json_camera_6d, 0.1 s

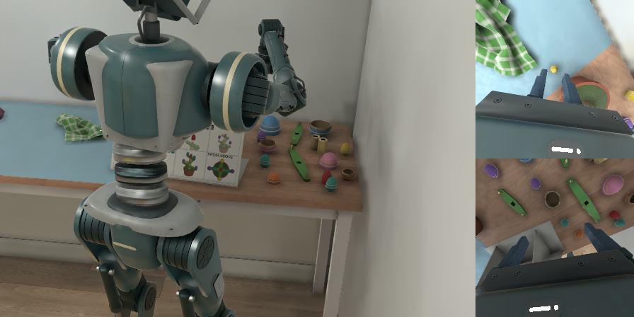R 94 -214 1854, -3 88 47, 92 21 -33, 110. L -397 -216 2081, -9 81 58, 88 -20 43, 30. Base. Camera 1708, 3 -88 -47
{"right": {"position": [0.094, -0.214, 1.854], "rotation": [0.386, -0.420, 0.821, 0.922, 0.207, -0.328], "gripper": 0.110}, "left": {"position": [-0.397, -0.216, 2.081], "rotation": [-0.463, -0.549, 0.696, 0.881, -0.201, 0.428], "gripper": 0.030}, "base": [0.000, 0.000, 0.000]}

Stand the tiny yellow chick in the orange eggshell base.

{"right": {"position": [0.094, -0.214, 1.854], "rotation": [0.386, -0.419, 0.821, 0.922, 0.208, -0.328], "gripper": 0.110}, "left": {"position": [-0.402, -0.193, 2.101], "rotation": [-0.526, -0.547, 0.651, 0.843, -0.235, 0.484], "gripper": 0.030}, "base": [0.000, 0.000, 0.000]}
